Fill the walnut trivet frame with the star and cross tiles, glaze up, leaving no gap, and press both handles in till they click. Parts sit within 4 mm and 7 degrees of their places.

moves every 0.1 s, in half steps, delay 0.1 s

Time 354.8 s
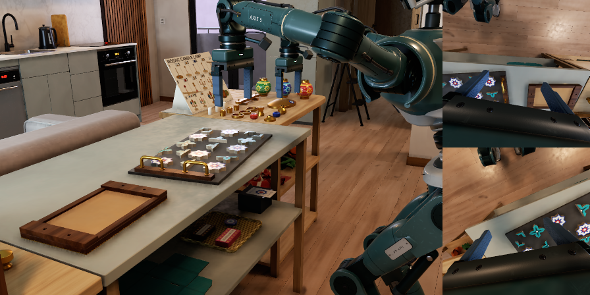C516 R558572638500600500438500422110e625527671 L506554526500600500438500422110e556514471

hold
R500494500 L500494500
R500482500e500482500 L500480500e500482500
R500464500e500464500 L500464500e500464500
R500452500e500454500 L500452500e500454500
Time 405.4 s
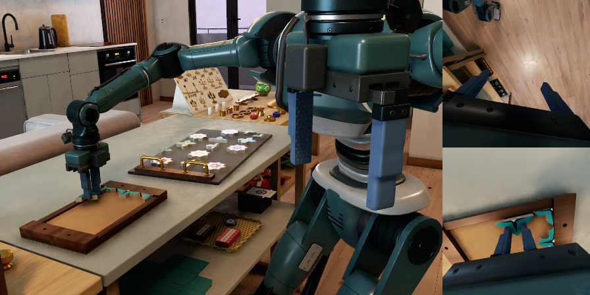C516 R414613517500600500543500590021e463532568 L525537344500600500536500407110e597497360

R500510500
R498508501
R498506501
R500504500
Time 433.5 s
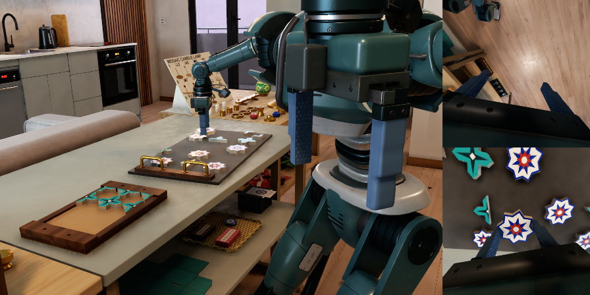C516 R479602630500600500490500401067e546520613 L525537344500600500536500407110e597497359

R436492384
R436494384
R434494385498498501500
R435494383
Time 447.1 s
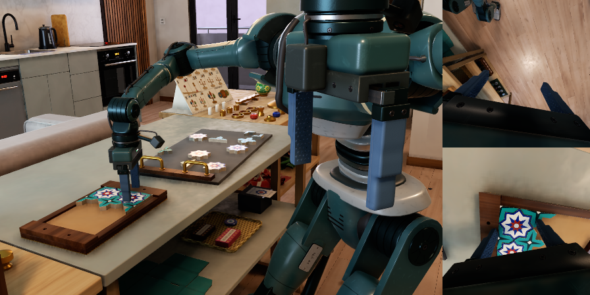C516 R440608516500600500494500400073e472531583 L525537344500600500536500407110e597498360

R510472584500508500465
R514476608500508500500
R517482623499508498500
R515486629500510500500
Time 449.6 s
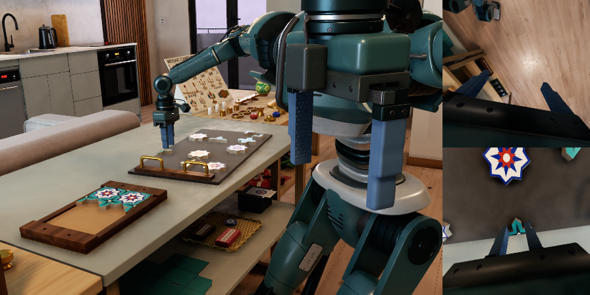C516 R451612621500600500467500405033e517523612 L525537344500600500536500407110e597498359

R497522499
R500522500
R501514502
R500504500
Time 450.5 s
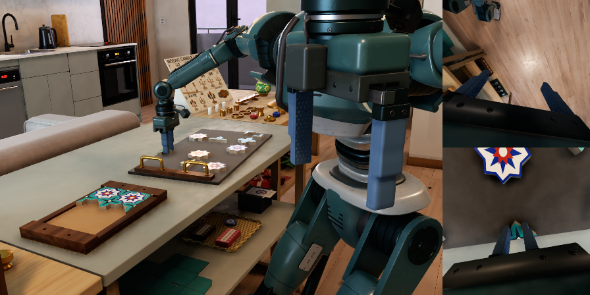C516 R451616621501600500467500406021e515523612 L525537344500600500536500407110e597498360

hold
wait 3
R500482500
R498466497
R491456479
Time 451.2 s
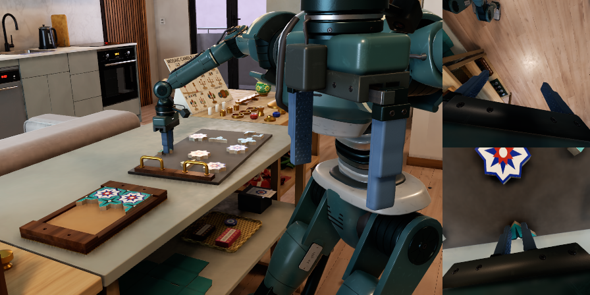C516 R451613621500600500467500406021e517523612 L525537344500600500536500407110e597498359

R484452458500502500500
R472456425
R463462400500504500500
R456472385
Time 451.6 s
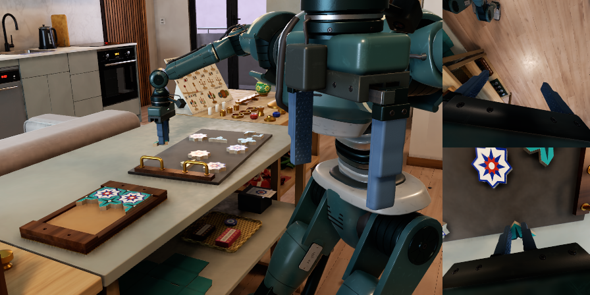C516 R446604609500600500466500406021e516522612 L525537344500600500536500407110e597498360

R453480382500502500500
R454488379498504501500
R453492378498504501500
R453494378500504500500
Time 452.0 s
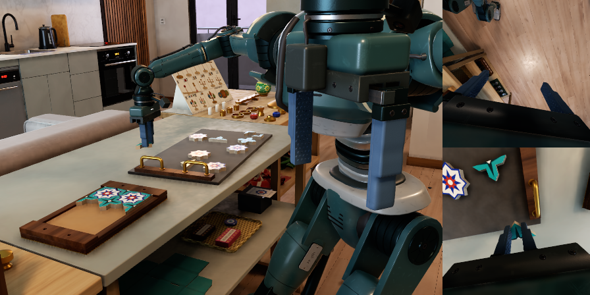C516 R437600583500600500463500407021e503524607 L525537344500600500536500407110e597497360

R453496378
R453498378498502501500e416506452
R453500378498504501500
R453498378
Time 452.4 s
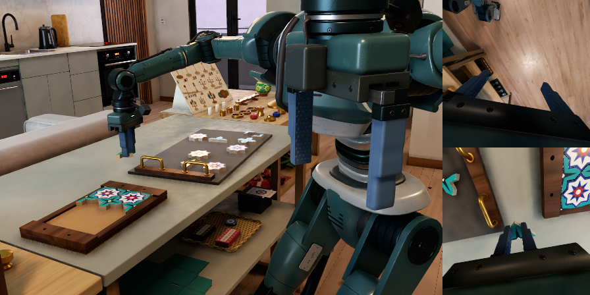C516 R427599557500600500461500408021e485526597 L525537344500600500536500407110e597497360

R456502378500504500500
R454504379
R453508378498502501500
R452512380498504501500e438508402
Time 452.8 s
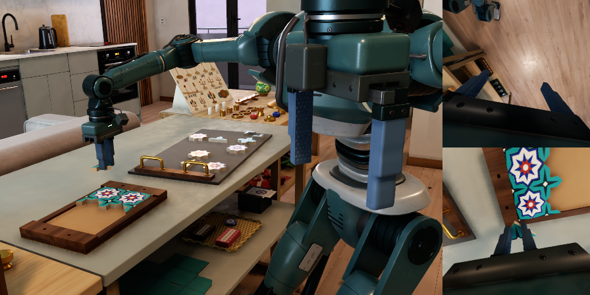C516 R417600530501600500459500409021e468529578 L525537344500600500536500407110e597497360

R457514387
R461516401501502502500
R468522416501502502500
R476528439
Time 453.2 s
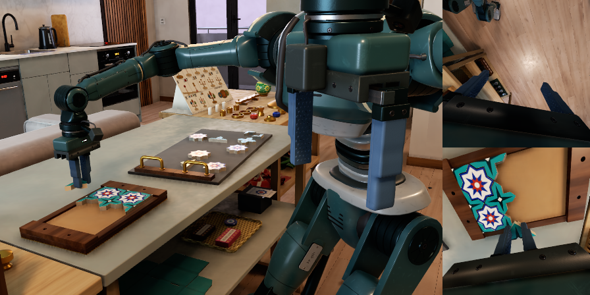C516 R409603507501600500456501410021e459532557 L525537344500600500536500407110e597498360

R484532461498502501500
R491530482
R497524495
R498512501
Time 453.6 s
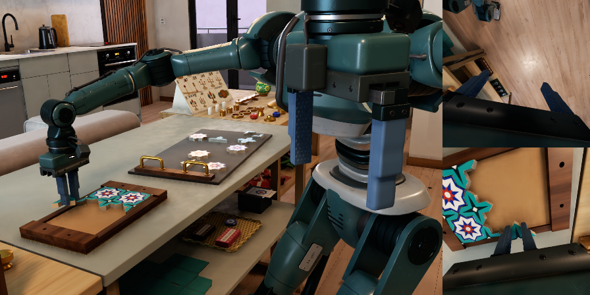C516 R406610499501600500455500411021e458536550 L525537344500600500536500407110e597498360

R501504502
hold
hold
R500500500
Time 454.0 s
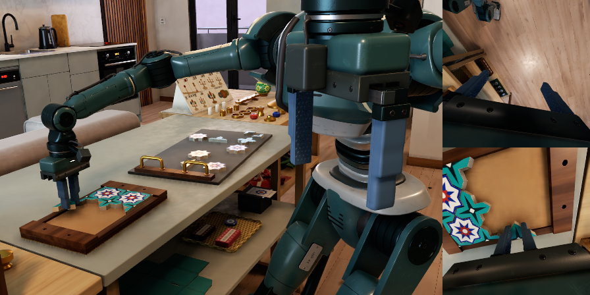C516 R406611499500600500455500411021e458536550 L525537344500600500536500407110e597498360

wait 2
R500502500500498500500
R500506500500496500500
R500508500
R499510498
R499510498
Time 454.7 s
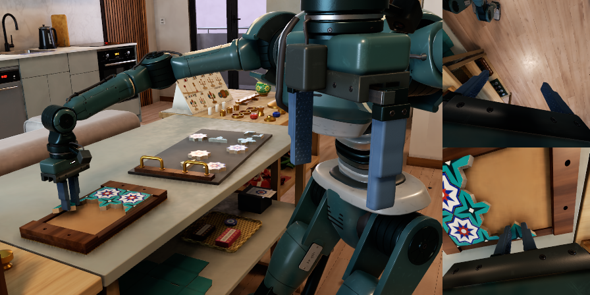C516 R406612499500600500457500410021e458537549 L525537344500600500536500407110e597498360

R499510498
R498508501
R498508501
R500506500
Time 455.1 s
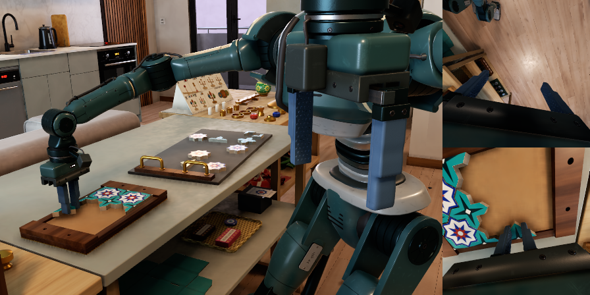C516 R405614499500600500457500410021e458538549 L525537344500600500536500407110e597498360

R500504500
R500502500
hold
hold
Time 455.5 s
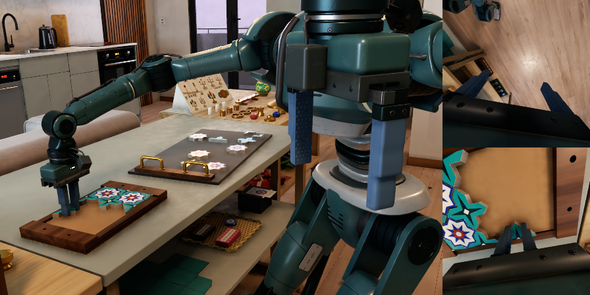C516 R405615499500600500457500410021e458538548 L525537344500600500536500407110e597498360

R500500500499500498510
R500500500499500498508
hold
hold
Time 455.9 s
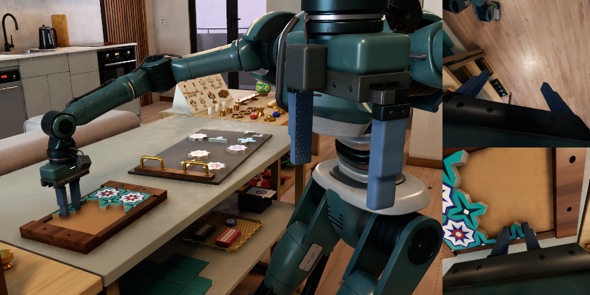C516 R405615499501600499457500410029e458539548 L525537344500600500536500407110e597498360

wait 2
R500484500
R502470503501498502534
R514464517501496502500e503472534
R529466536500494500500
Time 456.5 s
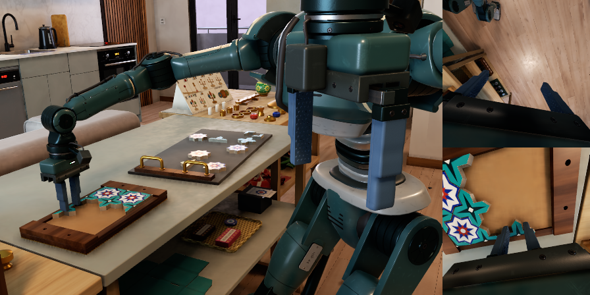C516 R407610500500600500458500409038e458535552 L525537344500600500536500407110e597497359

R548470562499492498500
R566474581499488498500
R573478593500488500500
R579482599500486500500
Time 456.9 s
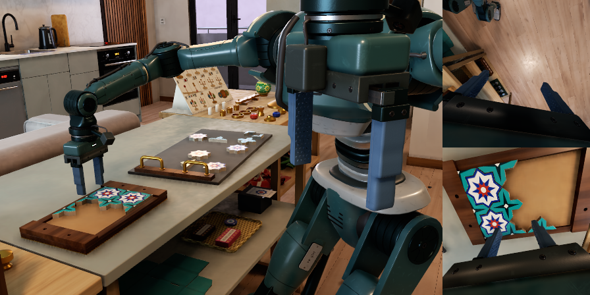C516 R419604517500600499465499406063e466531574 L525537344500600500536500407110e597497359

R580488600501486497500
R582492602501486497500
R582494602502486499500
R582496602500486500500
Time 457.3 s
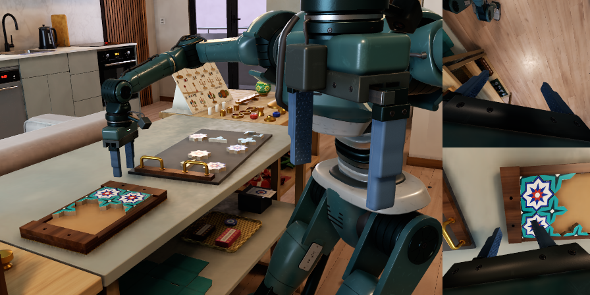C516 R436602539500600500475500403063e483528595 L525537344500600500536500407110e597497359

R582498602499486498500
R582500602501486497500
R582500602502486499500e616482553
R582498602502486499500e624486543
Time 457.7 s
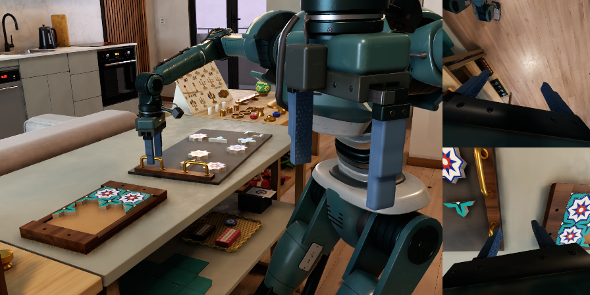C516 R454601561500600500486500401063e508523609 L525537344500600500536500407110e597498359

R582498602502486499500e628486531
R580500600500488500500e623482515
R580502600500488500500e623478505
R582502602501486497500e614480495
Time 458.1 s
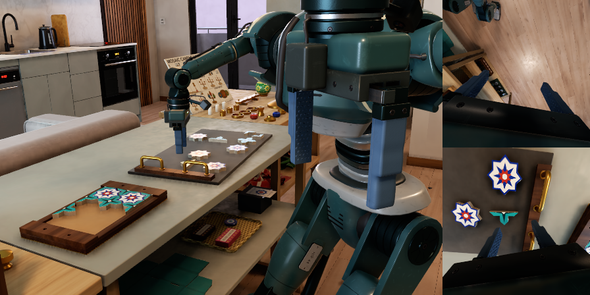C516 R471601583499600500495500400063e535520614 L525537344500600500536500407110e597497359

R582502602501486497500
R580502603500486500500
R582504602500486500500e589480475
R582506602502486499500e576488474
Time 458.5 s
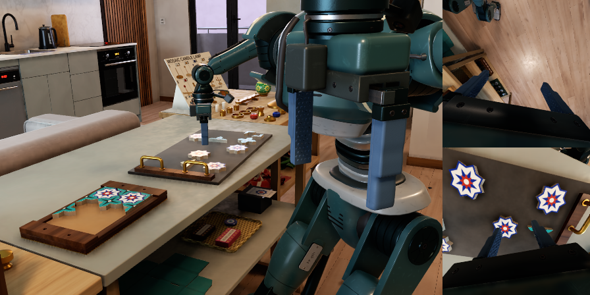C516 R489602606500600499506499400063e557515610 L525537344500600500536500407110e597498360

R579506601502486499500e564492474
R580508600502486499500e554498476
R578510597500486500500e529480483
R576512594500486500500e502458492
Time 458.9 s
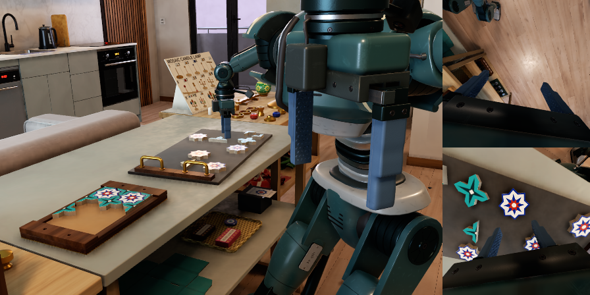C516 R506604627500600499516499401063e568513605 L525537344500600500536500407110e597497359

R568512585502488499500e487460499
R556512571502490499500e493484500
R542518553502492499500
R531522540500494500500
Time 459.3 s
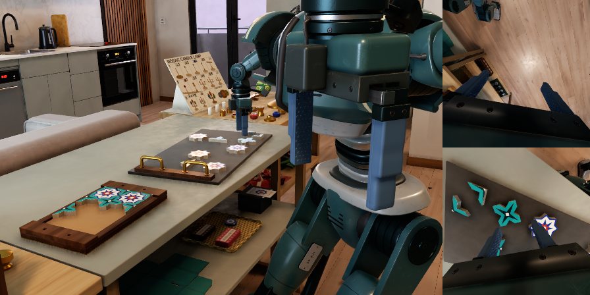C516 R518607643500600500523500403063e567509605 L525537344500600500536500407110e597498360

R516522521
R504520507
R498512501
hold
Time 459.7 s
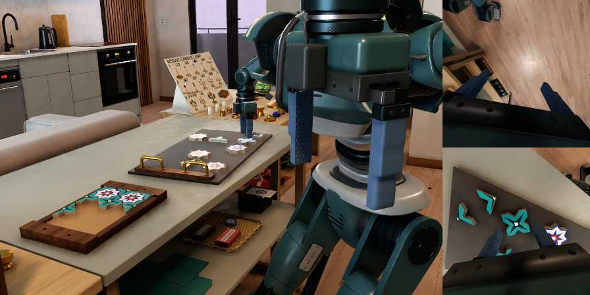C516 R520611646500600499525499403063e566513606 L525537344500600500536500407110e597498360

hold
hold
R500500500
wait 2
R502510499
R503518498
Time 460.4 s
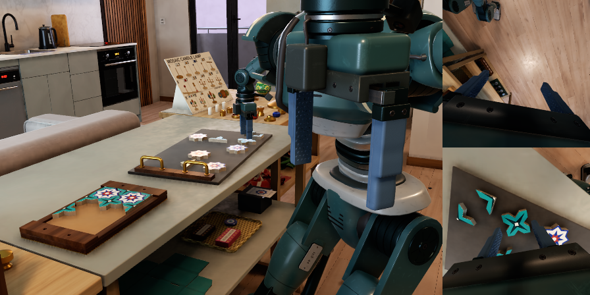C516 R520612646500600500525500403063e566513606 L525537344500600500536500407110e597498360

R502524499
R502524499
R500514500
R500504500
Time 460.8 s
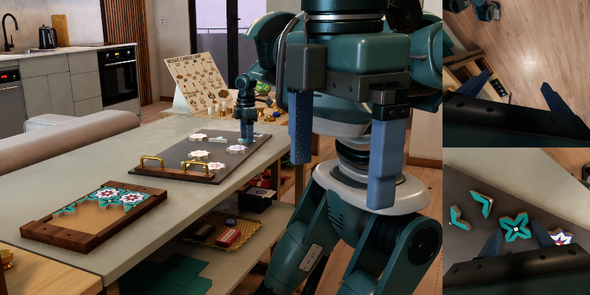C516 R520616646500600500525500403063e565515606 L525537344500600500536500407110e597498360

R500500500
R500500500500500500481
hold
hold
hold
